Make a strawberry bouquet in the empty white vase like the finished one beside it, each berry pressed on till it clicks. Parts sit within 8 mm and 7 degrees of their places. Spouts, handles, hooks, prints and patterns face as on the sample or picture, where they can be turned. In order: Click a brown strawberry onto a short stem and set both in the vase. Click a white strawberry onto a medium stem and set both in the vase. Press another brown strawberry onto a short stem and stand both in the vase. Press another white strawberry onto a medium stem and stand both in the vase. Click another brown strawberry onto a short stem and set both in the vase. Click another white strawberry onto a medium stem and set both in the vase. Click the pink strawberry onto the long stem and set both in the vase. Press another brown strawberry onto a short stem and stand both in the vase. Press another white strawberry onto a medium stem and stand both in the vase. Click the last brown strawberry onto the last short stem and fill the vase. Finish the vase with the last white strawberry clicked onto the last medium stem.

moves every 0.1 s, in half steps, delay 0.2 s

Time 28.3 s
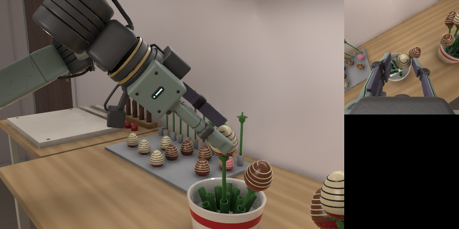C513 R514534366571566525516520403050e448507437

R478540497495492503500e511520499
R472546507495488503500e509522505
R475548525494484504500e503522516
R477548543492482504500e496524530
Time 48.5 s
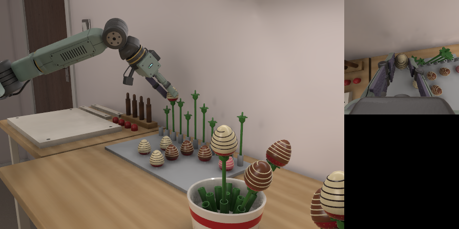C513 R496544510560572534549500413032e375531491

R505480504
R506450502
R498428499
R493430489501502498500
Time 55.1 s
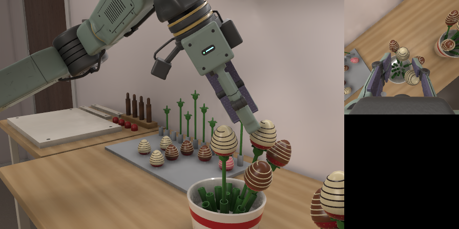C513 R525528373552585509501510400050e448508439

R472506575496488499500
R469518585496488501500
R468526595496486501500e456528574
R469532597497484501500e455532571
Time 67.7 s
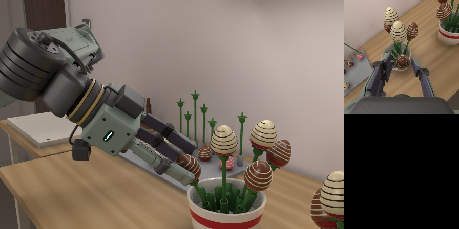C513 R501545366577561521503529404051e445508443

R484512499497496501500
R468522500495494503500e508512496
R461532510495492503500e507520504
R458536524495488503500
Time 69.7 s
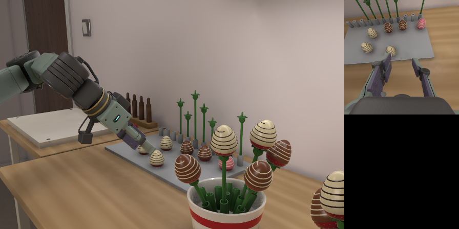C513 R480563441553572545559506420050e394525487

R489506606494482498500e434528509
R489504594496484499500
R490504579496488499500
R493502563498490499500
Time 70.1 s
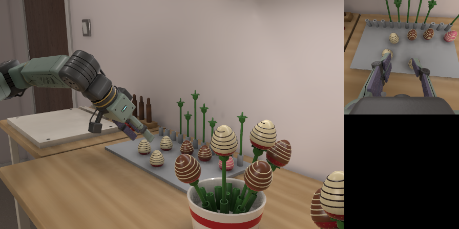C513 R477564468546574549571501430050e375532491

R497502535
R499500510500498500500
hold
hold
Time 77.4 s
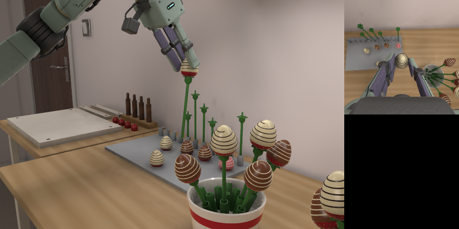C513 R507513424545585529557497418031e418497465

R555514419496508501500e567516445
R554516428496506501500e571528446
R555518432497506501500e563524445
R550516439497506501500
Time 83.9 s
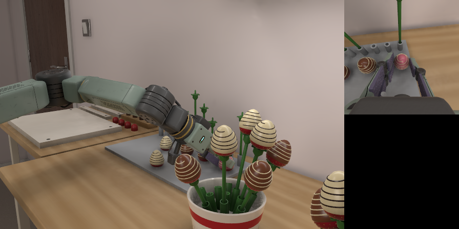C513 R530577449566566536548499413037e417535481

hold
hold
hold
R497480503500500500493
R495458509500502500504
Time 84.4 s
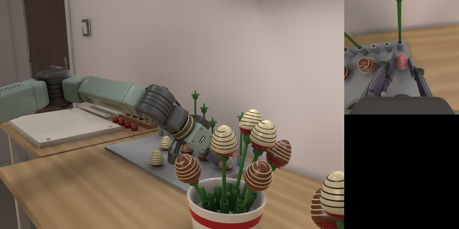C513 R530577449566566536548499412033e417535481

R491438520500504500500e478478507
R488430530500504500500
R484422541500506500500
R480416548500506500500
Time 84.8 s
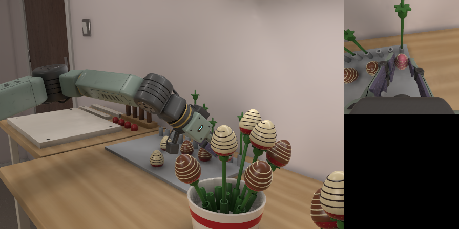C513 R529569451567566535547499412032e414532482

R478416554500506500500
R476414559500508500500
R472416562501508498500e450482511
R472422564501508498500e454490510
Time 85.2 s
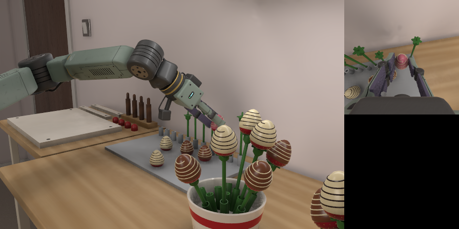C513 R525552461568566532543499410032e404524484

R472430564500508500500
R472440562502508501500
R474454559502506501500
R475468555500504500500
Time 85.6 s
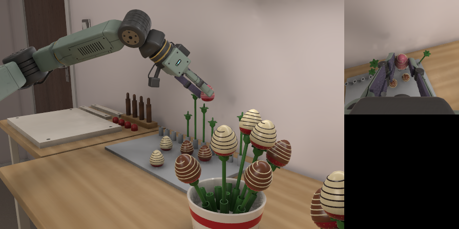C513 R519535475570566528537499407032e394521487

R479482550500504500500
R482492540
R490496522
R496498507
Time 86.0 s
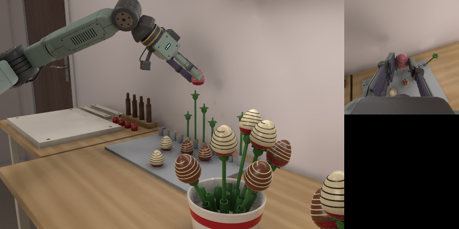C513 R513527487571566525533500406032e387521488

R500500500
hold
hold
hold
R500512500500502500500
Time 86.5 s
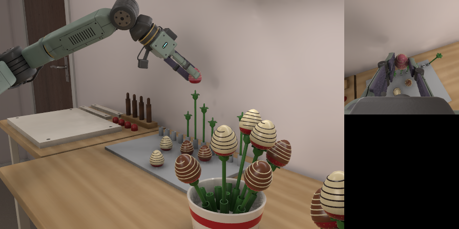C513 R512527490571566525533500406032e386521488

R498524499498502499500
R498530499
R500526500
R503524503
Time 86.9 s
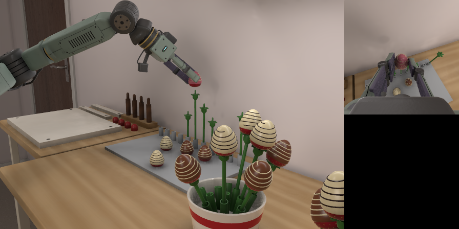C513 R512531490572566524532499405032e385524489

R504524506
R503522503
R500522500
R500528500
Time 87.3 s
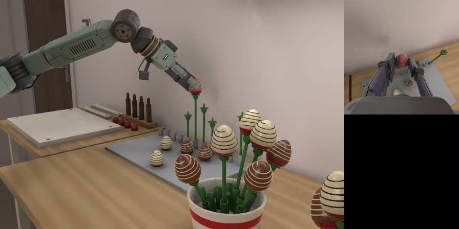C513 R512535491572565524532499405032e385526489

R501532503
Re506514502
R504532501
R506532500
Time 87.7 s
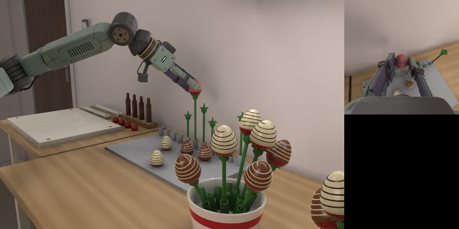C513 R512535490573563525532500405032e383527490

hold
R506526502
R506500502
R506466502
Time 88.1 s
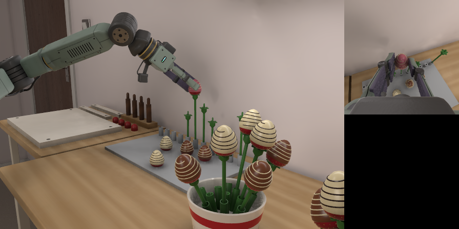C513 R512535490573563525533500405032e383528490

R506434502
R496420494
R486432472
R479450449503498499500
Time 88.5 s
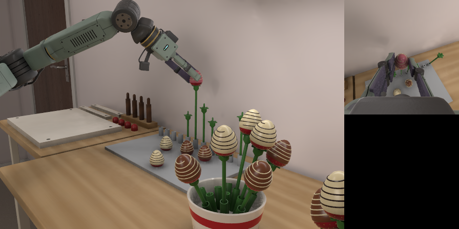C513 R512526491571566524532499405032e386523488

R481458426
R487464407500500500500
R496472399e525466483
R504478396499502502500e543482485
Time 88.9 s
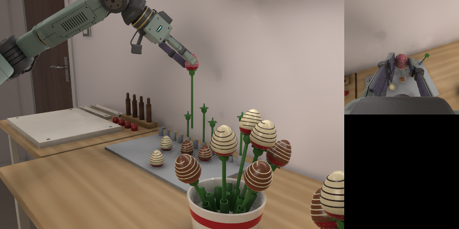C513 R509515478572565525533500406032e385514486

R508482395e562496485
R510484396e573504483
R513486394e572494476
R513490399e569492471
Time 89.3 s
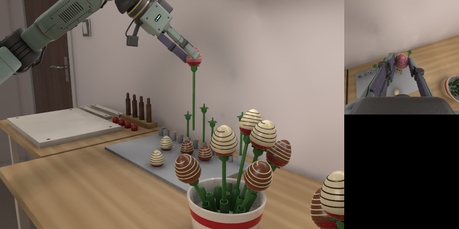C513 R509510455571566524533500405032e394510482

R512492396e572494467
R511494398e566484461
R511496400e553472457
R512498396e563484452
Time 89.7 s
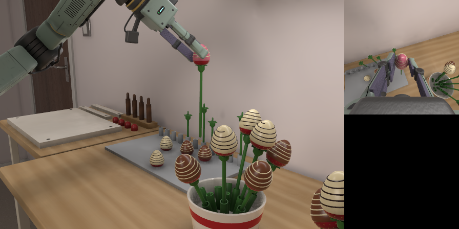C513 R512508430571566525533500405032e413507474

R511500398e572498448
R512504396e568492443
R511506400e553480442
R511508398e549476436
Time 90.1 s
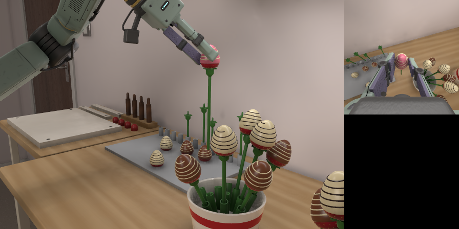C513 R514508410571566525533500405032e424505466

R511512406e542482438
R511512413
R508510427
R507508443e533506458
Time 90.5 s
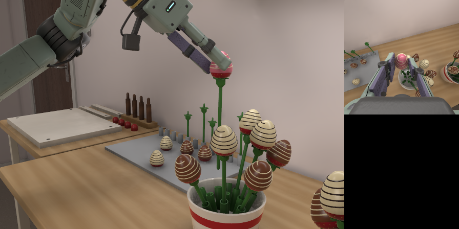C513 R517510389571566525533500406032e435501452

R505506468e525514477
R501502490498500499500
hold
hold
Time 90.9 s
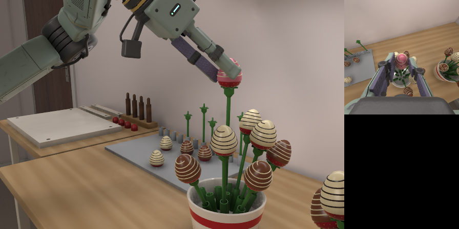C513 R518511379571566525533500405032e441501443

hold
R499508502
R497514501
R500518500503500499500
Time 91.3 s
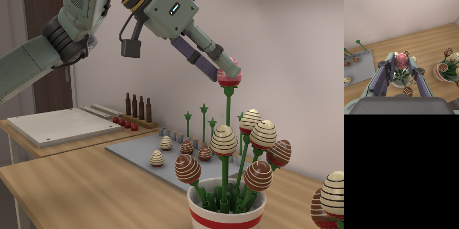C513 R518511379572566524533499405032e441501443

R500522500
R500528500
R499532502
R499534502499500502500
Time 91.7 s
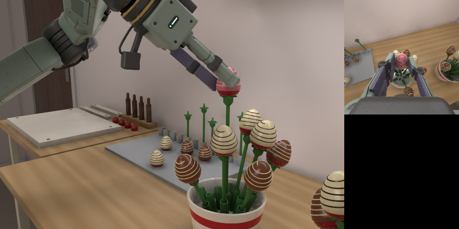C513 R517516379572565525533500405032e441502444

R500530500
R500524500
R500518500
R500510500
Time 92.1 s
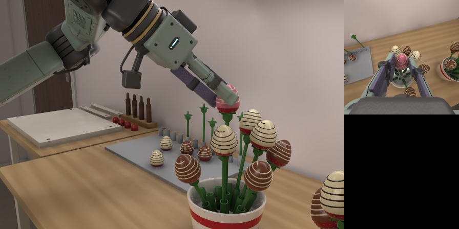C513 R518523379572565525533500405032e442505446

hold
hold
R500500500500500500518
hold
hold
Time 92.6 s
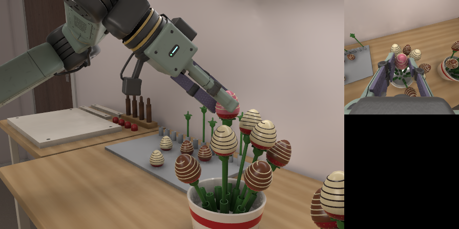C513 R518524379572565525533500405032e442505446

hold
hold
hold
R489500496e504506501
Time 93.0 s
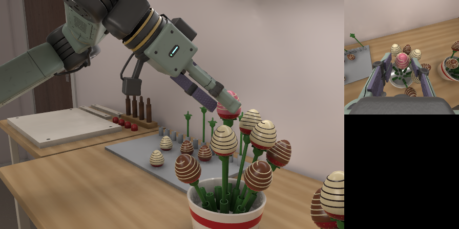C513 R518524379572565525533500405051e442505446

R469498492499502502500
R456500493497502503500
R451506502496500505500
R453514520497498508500
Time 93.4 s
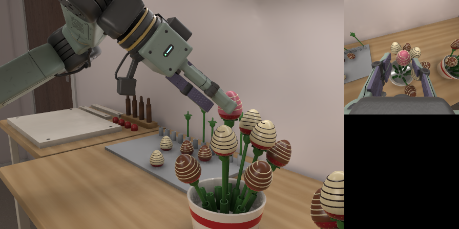C513 R514524378571566524532500405051e442506447

R458522543497498508500
R465532566495498509500e469532561
R473538586495496509500e459542573
R481542599497496509500e450546574
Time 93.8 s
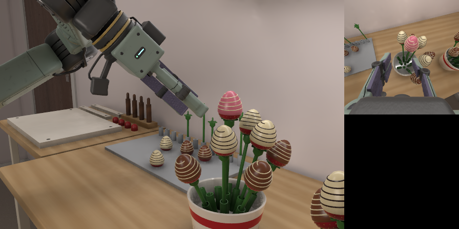C513 R504527383569569523532499405050e438507453

R487542606497496509500e433534574
R494542606497494509500e423518567
R496542604497494509500
R501542604497494509500
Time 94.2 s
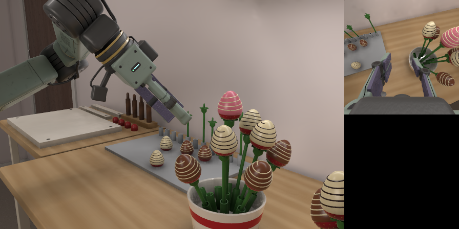C513 R500535403564574522535498406051e427516469

R506538601497494509500
R508540606497492509500
R510540607497492509500
R511540605499494508500
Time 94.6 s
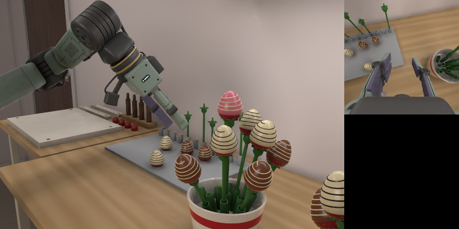C513 R500544425557579522539498408051e413523480

R512538601499494508500e466536520
R512538601497494508500
R515538600497494508500
R514534596498494506500
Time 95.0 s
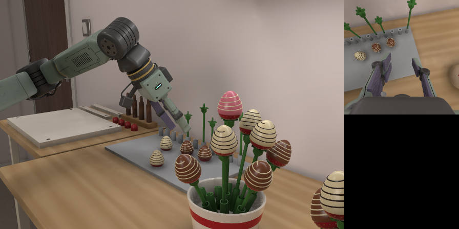C513 R502553448551583524543499410051e403531486

R512530582499496504500
R510526571501496504500
R510522558501496504500
R507514536
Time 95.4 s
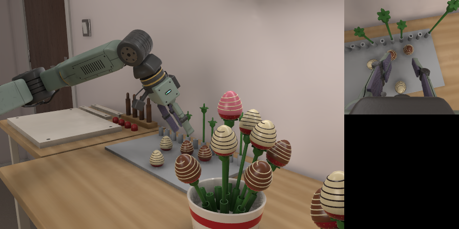C513 R505561469546586523547499412050e398536488

R503506516
hold
hold
hold
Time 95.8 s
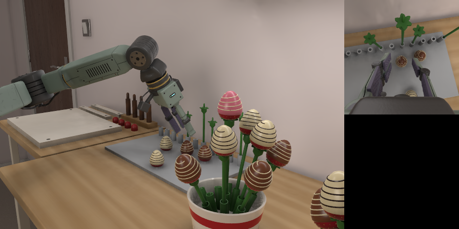C513 R507564478544587524548500412051e397538489

hold
R498520499
R498542499e497532503
R500550500e499534502
R500546500
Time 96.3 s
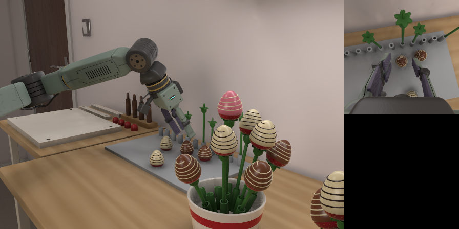C513 R506567478544587525548500412050e397538489

R500532500
R500518500498500499478
R500510500
hold
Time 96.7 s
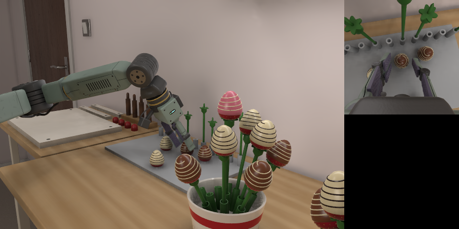C513 R507575477544587524548500412051e396544489

hold
hold
hold
hold
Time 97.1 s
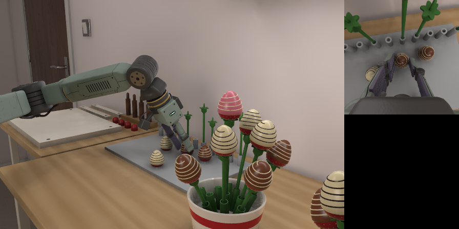C513 R507576478544587524548499412034e396545489

hold
R500500500500500500495
hold
hold
R499476504
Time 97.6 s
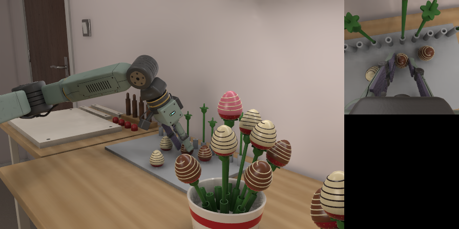C513 R507576478544587524548499412032e396545489

R499452508
R500432513
R503426516
R503420522
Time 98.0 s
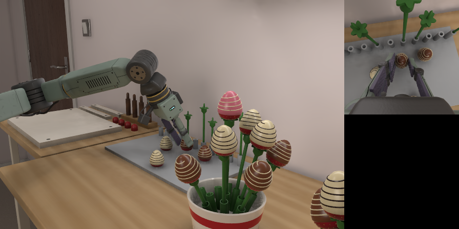C513 R507571478544587524548499412031e396542489

R503418528e511462493
R504426533
R504436539
R502454543
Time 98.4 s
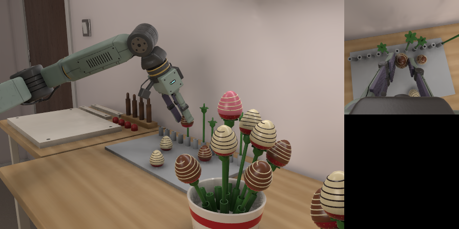C513 R507554483544587523548499412031e398533488

R504466546
R505484542
R503498535
R501504522
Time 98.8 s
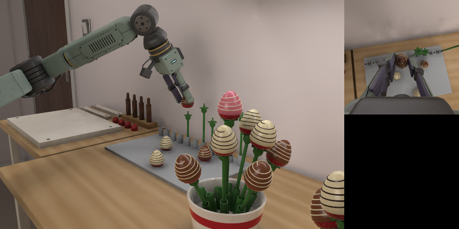C513 R508543492544587523548499412031e399528487

hold
R500500500502498501500
hold
hold
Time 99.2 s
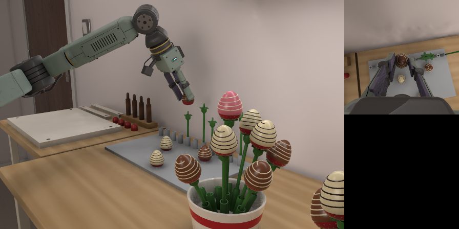C513 R508543497544587524548499412031e399528487

R500512500
R500524500500502500500
R500530500
R500526500
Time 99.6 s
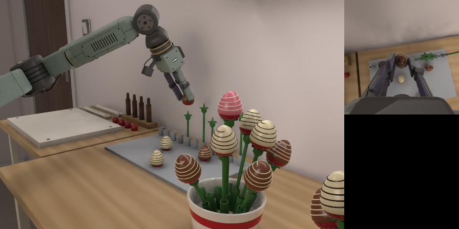C513 R508544497543587524549500413031e399528487

R499524502
R500522500
R500522500
R500522500
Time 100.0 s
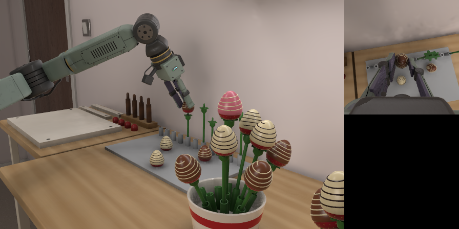C513 R508550497544587524548500412031e398531488

R500528500
R501532503
R501532503
hold
